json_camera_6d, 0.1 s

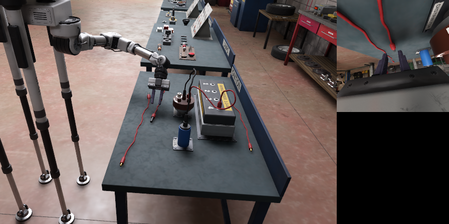R -64 -53 1320, -16 96 -22, 99 14 -11, 28. Base. Camera 1502, 6 -85 -53
{"arm": {"position": [-0.064, -0.053, 1.320], "rotation": [0.072, 0.230, 0.970, 0.985, 0.136, -0.105], "gripper": 0.028}, "base": [0.000, 0.000, 0.000]}

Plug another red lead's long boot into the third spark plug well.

{"arm": {"position": [-0.065, -0.049, 1.318], "rotation": [0.073, 0.230, 0.971, 0.985, 0.137, -0.106], "gripper": 0.028}, "base": [0.000, 0.000, 0.000]}
